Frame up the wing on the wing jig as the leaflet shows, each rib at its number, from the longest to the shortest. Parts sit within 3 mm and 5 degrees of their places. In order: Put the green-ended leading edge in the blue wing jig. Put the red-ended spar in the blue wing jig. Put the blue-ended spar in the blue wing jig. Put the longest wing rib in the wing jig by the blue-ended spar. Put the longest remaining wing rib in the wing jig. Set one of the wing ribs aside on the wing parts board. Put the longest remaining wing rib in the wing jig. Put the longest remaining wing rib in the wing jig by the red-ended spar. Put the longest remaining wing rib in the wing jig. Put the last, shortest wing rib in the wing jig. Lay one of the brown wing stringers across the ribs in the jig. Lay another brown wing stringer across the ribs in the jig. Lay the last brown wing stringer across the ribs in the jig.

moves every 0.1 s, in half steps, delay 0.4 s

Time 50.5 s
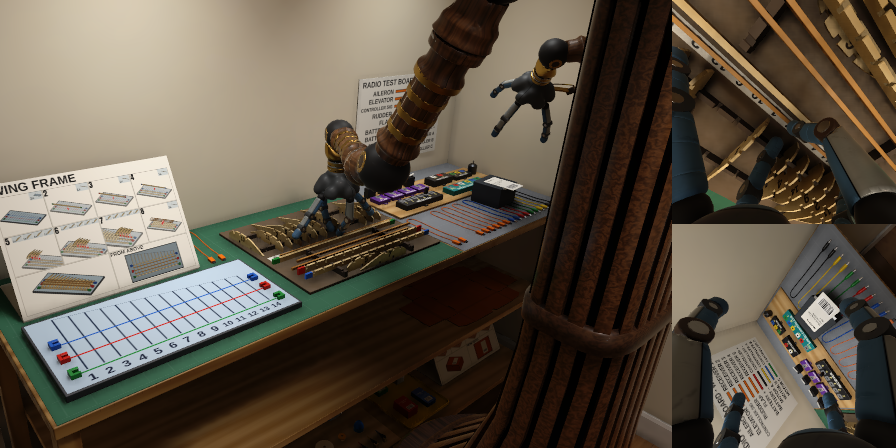C524 R649595712498577564425541448195t500390679i609500679m500609679r391500679e745512635 L506670638501600499567499425015t500520680i645500658m500485679r355500659e527589538

L515474495t500501500
L526486496t500502501
L540490497
L553492499
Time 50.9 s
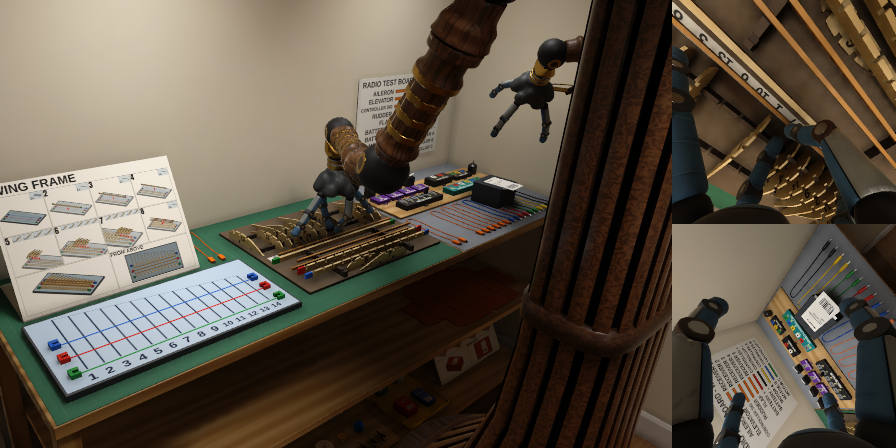C524 R649595712498577564425541448195t500390679i609500679m500609679r391500679e745512635 L505666639500600500567500426009t500514678i645500658m500485679r355500659e527590536

L551496499
L540502497500498500500
L526502498
L516500497
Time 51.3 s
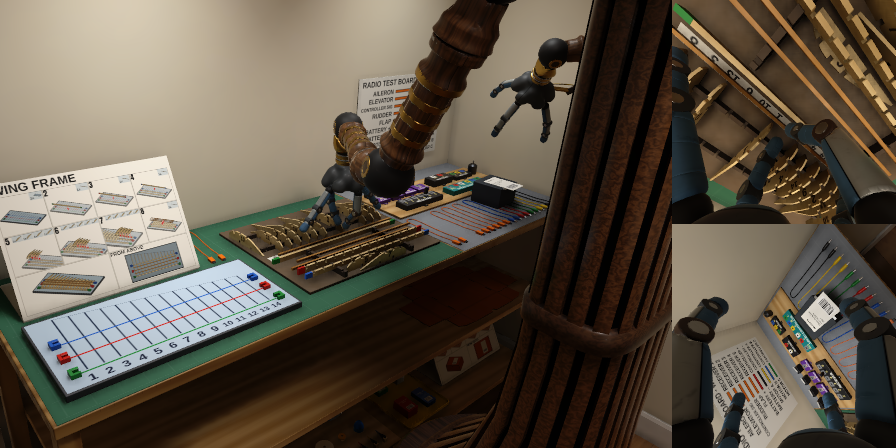C524 R649595712498577564425541448195t500390679i609500679m500609679r391500679e745512635 L514664639500600500567500426011t500516679i645500658m500485679r355500659e531591535

hold
L502500498
hold
hold
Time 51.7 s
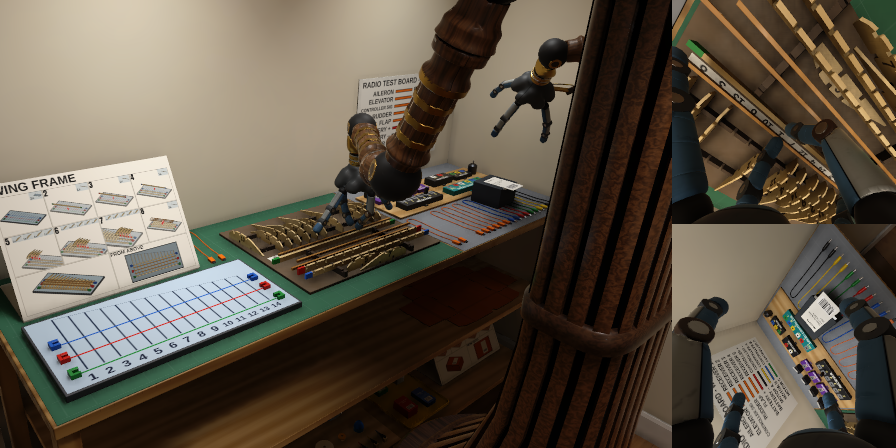C524 R649595712498577564425541448195t500390679i609500679m500609679r391500679e745512635 L520664639500600500567500426011t500516679i645500658m500485679r355500659e533592535

hold
L500514498
L498528498
L498528498
L500520498
L502514498
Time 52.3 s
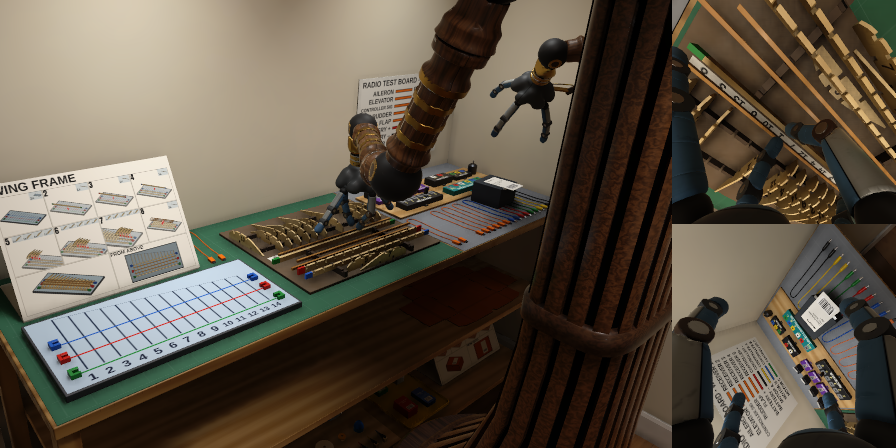C524 R649595712498577564425541448195t500390679i609500679m500609679r391500679e745512635 L521665639500600500567500426011t500516679i645500658m500485679r355500659e534592535

L502508498
hold
L500502498
hold
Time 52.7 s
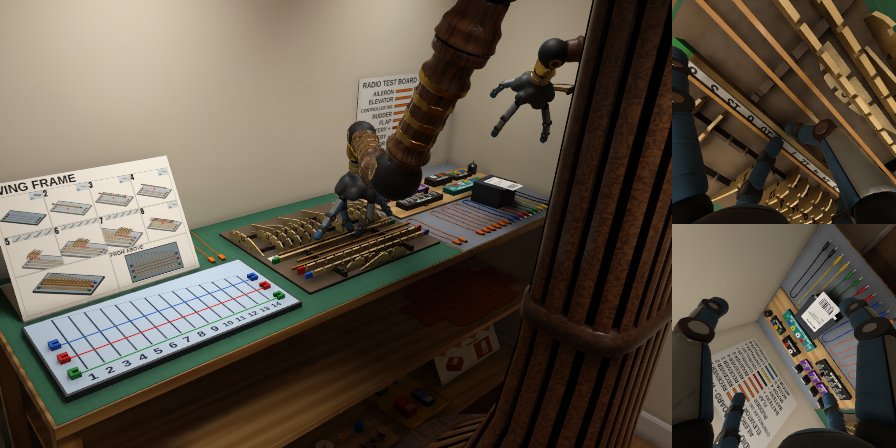C524 R649595712498577564425541448195t500390679i609500679m500609679r391500679e745512635 L520670639500600500567500426011t500516679i645500658m500485679r355500659e534592535

Lt500501500
Lt500497500m500502500
Lt500495500m500504500
hold
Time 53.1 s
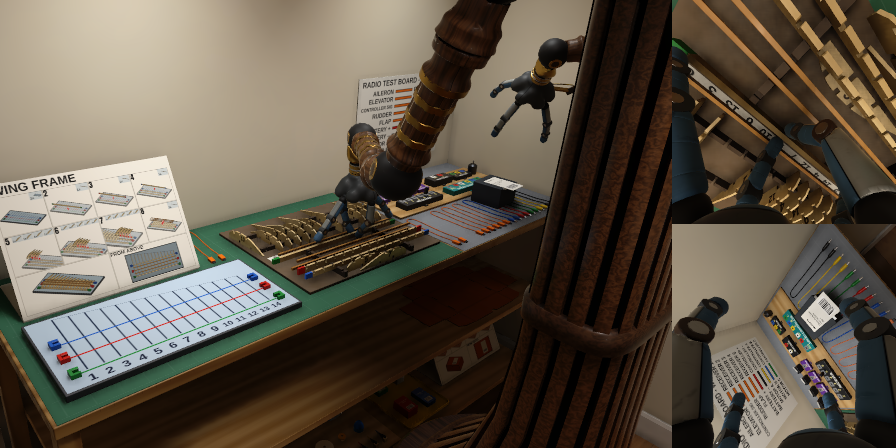C524 R649595712498577564425541448195t500390679i609500679m500609679r391500679e745512635 L520671639500600500567500426011t500515679i645500658m500485678r355500659e534592535

Lt500494499m500505500
Lt500495499m500501500
Lt500487492i497500503m500517489r501500500
Lt500476483i493500506m500532475r504500503
Lt500468475i492500506m500543462r507500506
Lt500469476i492500506m500541464r507500505
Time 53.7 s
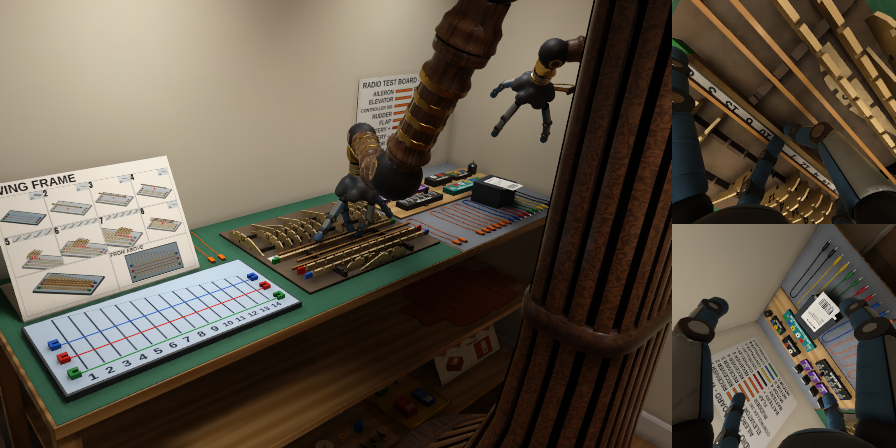C524 R649595712498577564425541448195t500390679i609500679m500609679r391500679e745512635 L521671639500600500567500426005t500513680i645500658m500488680r355500659e534592536

Lt500470477i492500506r506500504
L498498498i492500505r505500504
L500486498i492500505r508500505e490498500
L499472496i492500505r508500505e491498498
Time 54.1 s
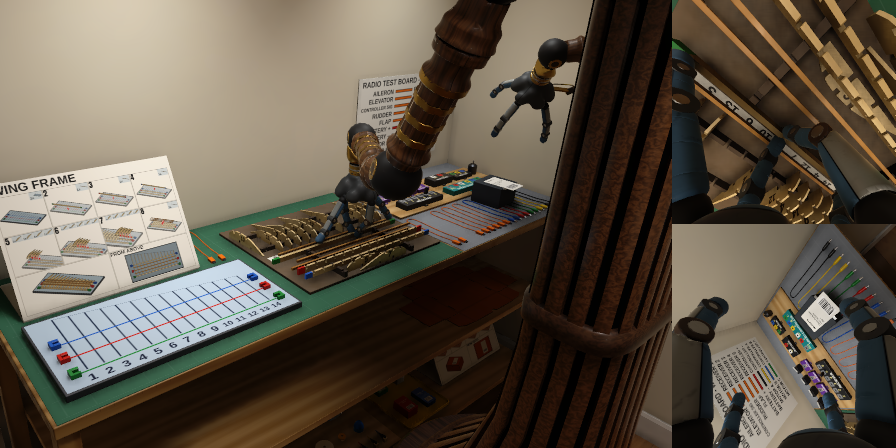C524 R649595712498577564425541448195t500390679i609500679m500609679r391500679e745512635 L521671639500600500567500426001t500510678i638500664m500490678r363500666e534592536

L493452487i492500505
L486438474r508500505
L465450444
L446472414
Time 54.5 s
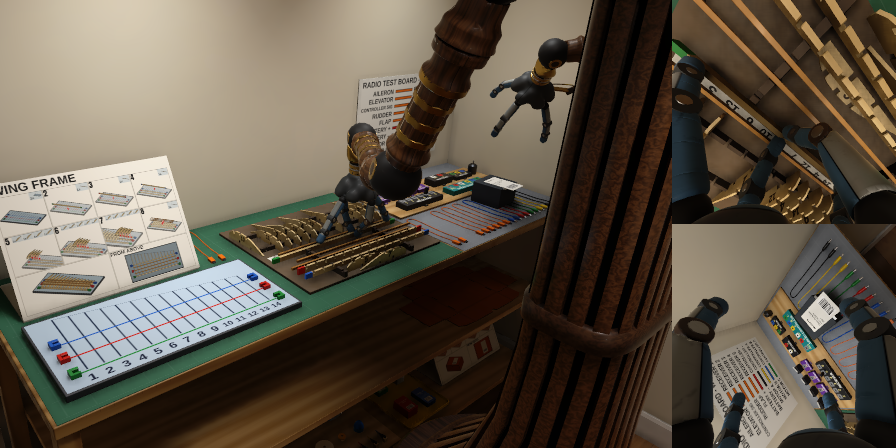C524 R649595712498577564425541448195t500390679i609500679m500609679r391500679e745512635 L520669639500600500567500426001t500510678i633500667m500490678r367500668e533592535

L434488394
L428496385
L427500383
L429502384
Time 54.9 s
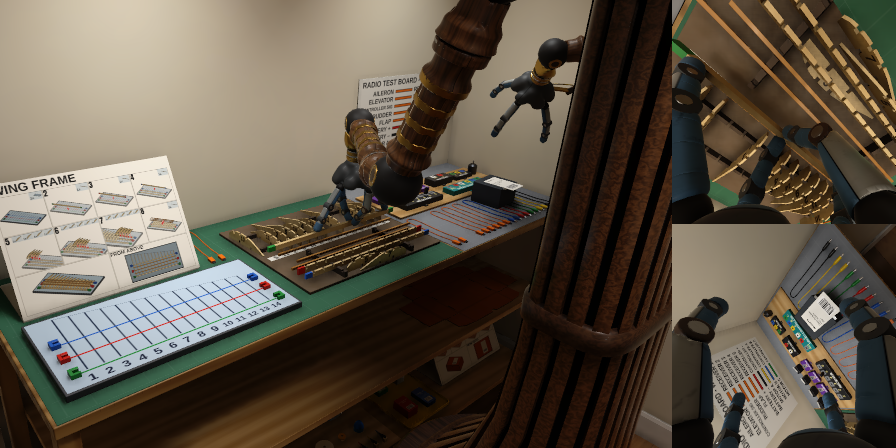C524 R649595712498577564425541448195t500390679i609500679m500609679r391500679e745512635 L515659630500600501567501426001t500510678i633500667m500490678r368500668e536596525

L429502384
L427502383
L427502383
L427500383
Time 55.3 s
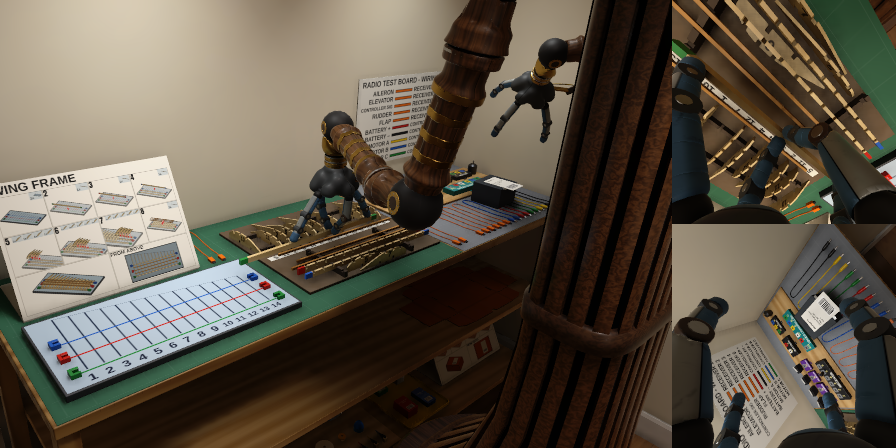C524 R649595712498577564425541448195t500390679i609500679m500609679r391500679e745512635 L500658606500600502567501426001t500510678i633500667m500490678r368500668e546600511

L427500383
L427502383
L427502383
L427500383
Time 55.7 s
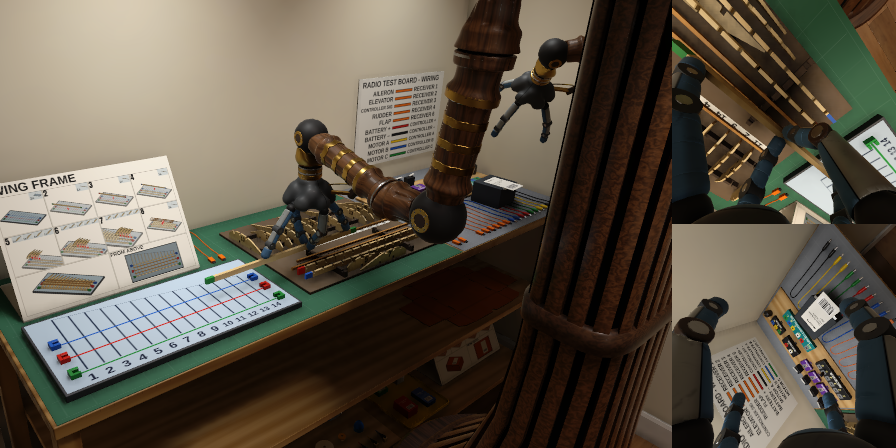C524 R649595712498577564425541448195t500390679i609500679m500609679r391500679e745512635 L484658582500600501567501426001t500510678i633500667m500490678r368500668e555602504

L427500383498498500500
L428500385
L428500387
L430500388
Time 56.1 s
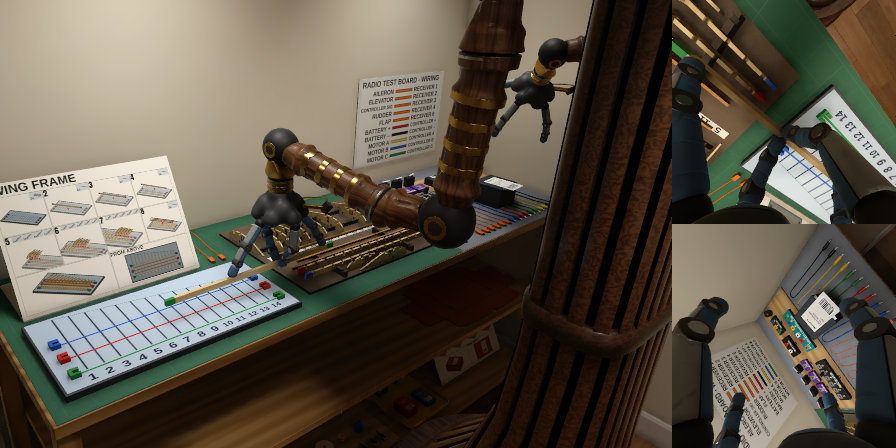C524 R649595712498577564425541448195t500390679i609500679m500609679r391500679e745512635 L468658557500600501567501426001t500510678i633500667m500490678r368500668e555602502

L439506399
L449512415
L467524444
L481532471
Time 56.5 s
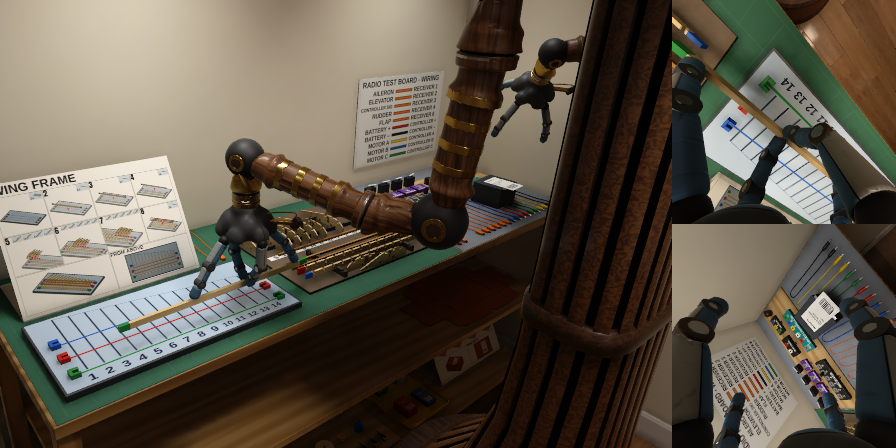C524 R649595712498577564425541448195t500390679i609500679m500609679r391500679e745512635 L452658532501600501568501426001t500510678i633500667m500490678r368500668e549601500

L493528487
L499516496
hold
hold
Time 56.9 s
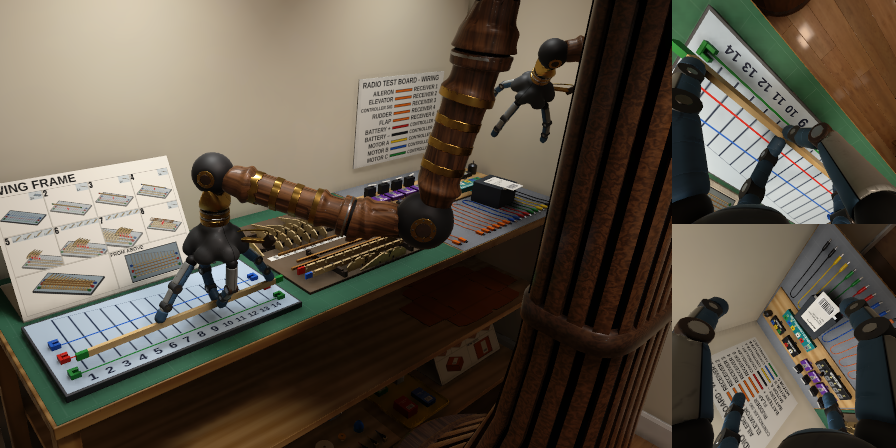C524 R649595712498577564425541448195t500390679i609500679m500609679r391500679e745512635 L443662516501600501568500426001t500510678i633500667m500490678r368500668e544601499

L500500498
hold
hold
hold
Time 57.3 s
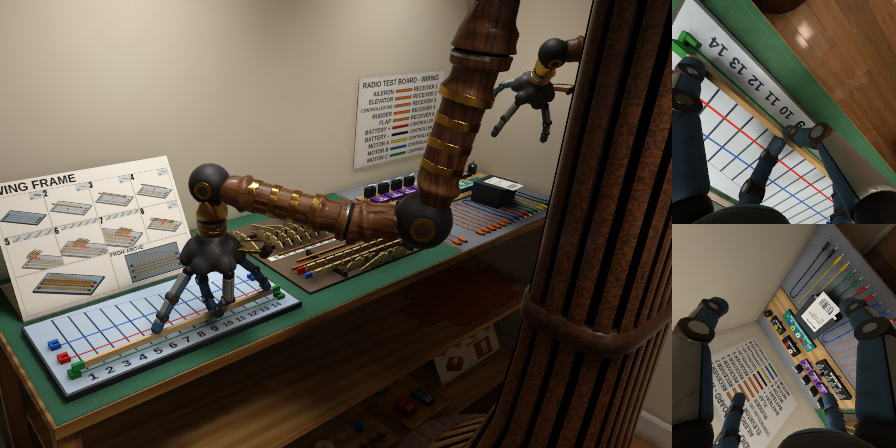C524 R649595712498577564425541448195t500390679i609500679m500609679r391500679e745512635 L442665516500600500568500427001t500510678i633500667m500490678r368500668e545601499

hold
L500504502488502490500
L499508506477504480500e443490502
L495510507477502480500
L494510501482500483500
L497506505490502490500
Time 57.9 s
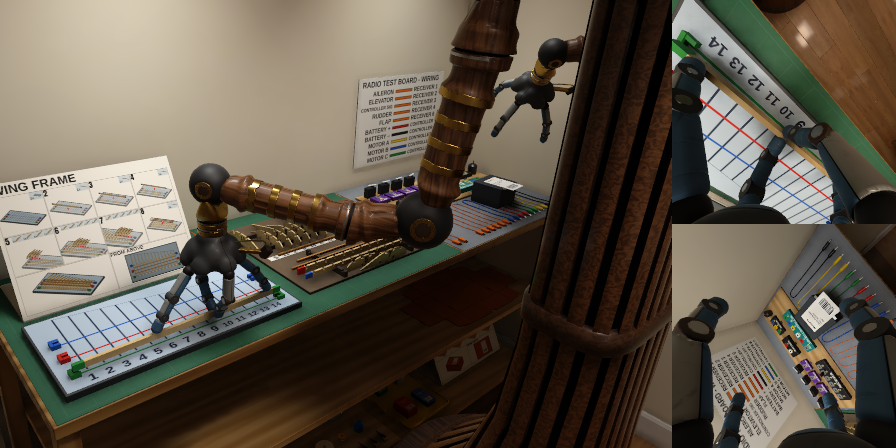C524 R649595712498577564425541448195t500390679i609500679m500609679r391500679e745512635 L443665516503600497567496426001t500510678i633500667m500490678r368500668e542600499

L498504502
L498502500503500503500
L500500500508500507500
L499500496
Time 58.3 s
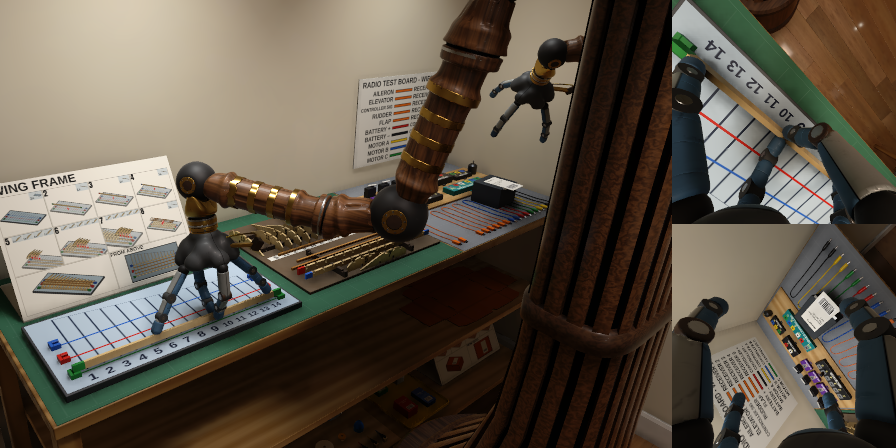C524 R649595712498577564425541448195t500390679i609500679m500609679r391500679e745512635 L442667517515597483565478427001t500510678i633500667m500490678r368500668e532598500

L498500492
L498500490
L498500490
L496500493
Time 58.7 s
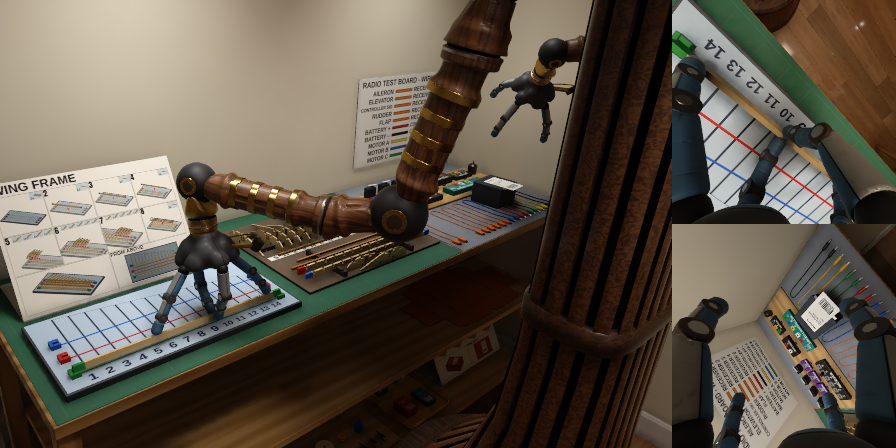C524 R649595712498577564425541448195t500390679i609500679m500609679r391500679e745512635 L442668517512598486565481427001t500510678i633500667m500490678r368500668e533599500

L495502495
L495502497503500503500
L496502499507500505500
L498504498510500508500i492500505m500541464r508500505
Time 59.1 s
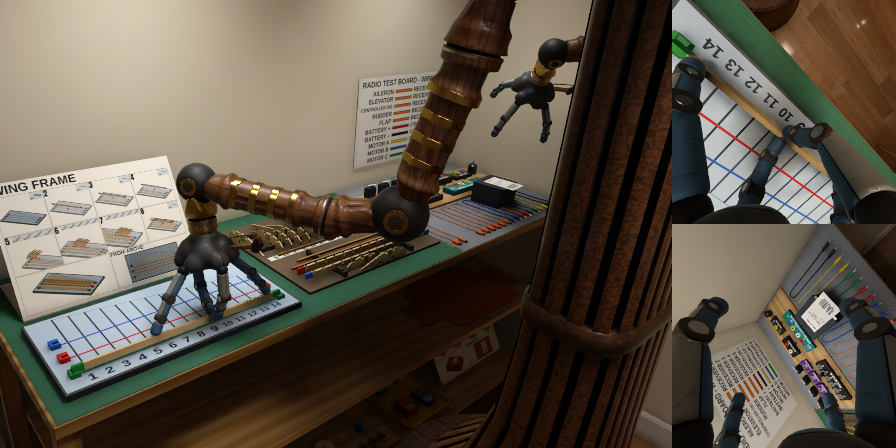C524 R649595712498577564425541448195t500390679i609500679m500609679r391500679e746512635 L442668517512598486565481427001t500510678i633500667m500490678r368500669e533599500

L501506496513500512500
L505510495515500511500
L505510495512500510500
L503506495
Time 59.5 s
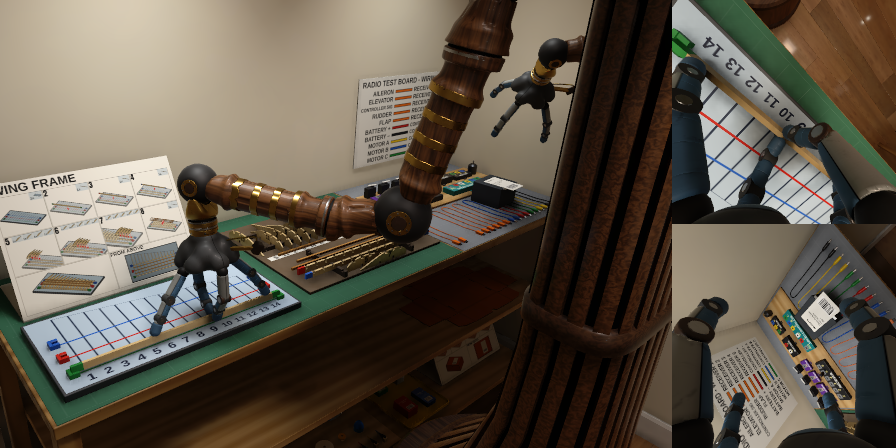C524 R649595712498577564425541448195t500390679i609500679m500609679r391500679e745512635 L441668516509599489566486426001t500510678i633500668m500490678r368500669e536599499

L503504495502500502500
hold
hold
L502504498t500484490i496500503m500523484r504500503
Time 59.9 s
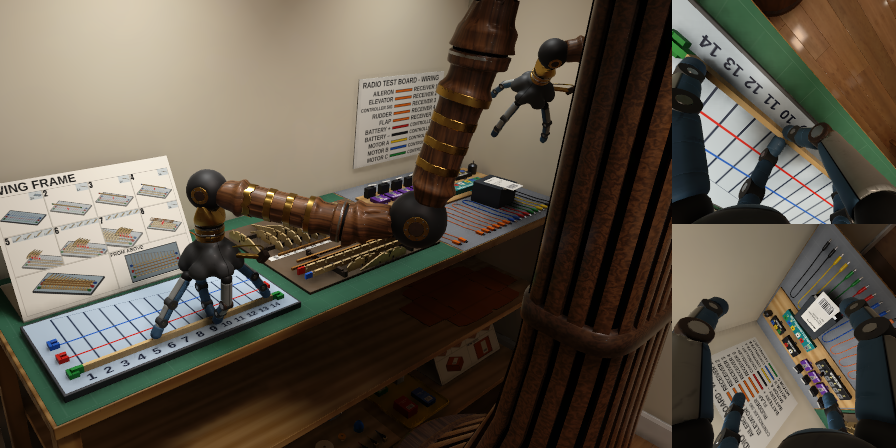C524 R649595712498577564425541448195t500390679i609500679m500609679r391500679e745512635 L442669516502600497566497425001t500510678i633500668m500490678r368500669e542601499

Lt500499500i499500500m500501500r499500500
Lt500501500i499500500m500499500r501500500
L502506498t500501500i499500500m500499500r499500499
Lt500502499m500498499
Lt500503499i499500501m500498499r501500501
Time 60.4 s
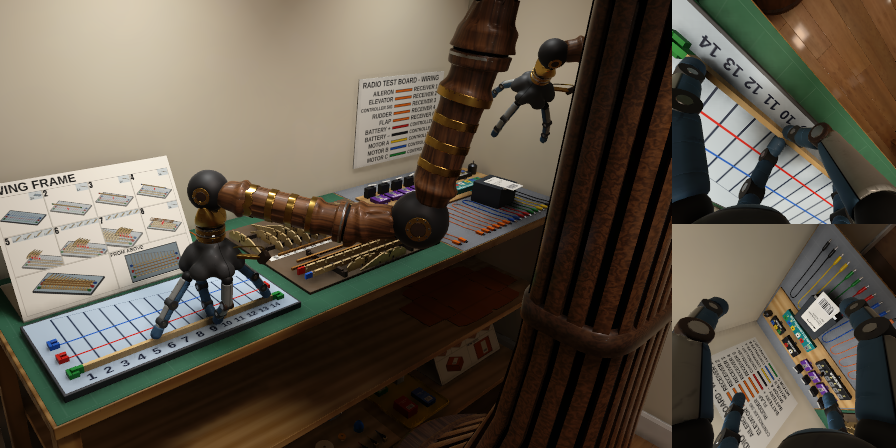C524 R649595712498577564425541448195t500390679i609500679m500609679r391500679e745512635 L442669516502600498566497425002t500511679i633500668m500489678r367500668e543601499

Lm500497500
Lt500503500i498500502
L502502498t500501500i498500502r503500502
hold
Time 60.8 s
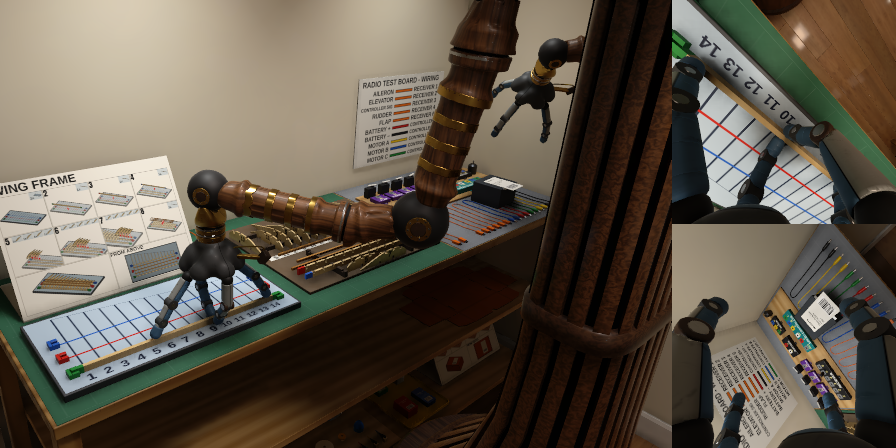C524 R649595712498577564425541448195t500390679i609500679m500609679r391500679e745512635 L442669516502600498566497425006t500513678i633500667m500487677r366500667e542601499

L502498498m500501500
L502494498m500501500
L502486498
L500472498i501500500r500500499
L500464498t500500501i506500495m500499501r493500495
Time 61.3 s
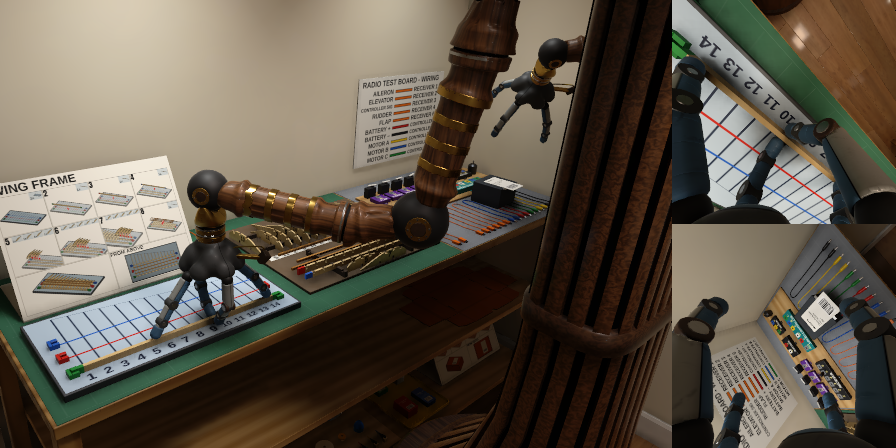C524 R649595712498577564425541448195t500390679i609500679m500609679r391500679e745512635 L442669516502600498566497425011t500516678i633500667m500485678r367500668e543601499

L500462498t500501501i510500493m500498501r489500492
L500472498i510500492r489500491
Li508500494r492500494
L500498498i503500497m500499500
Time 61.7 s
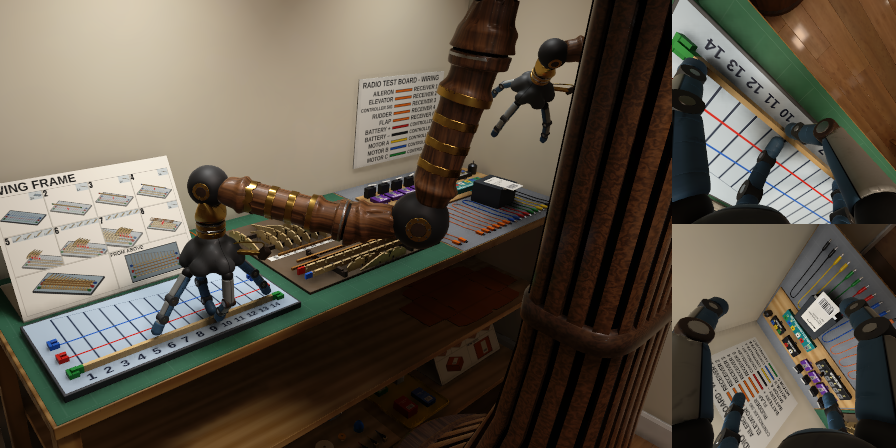C524 R649595712498577564425541448195t500390679i609500679m500609679r391500679e745512635 L442665516502600498566497425010t500515678i633500668m500486678r369500669e543601499

Li505500496r496500497
hold
hold
Li501500499
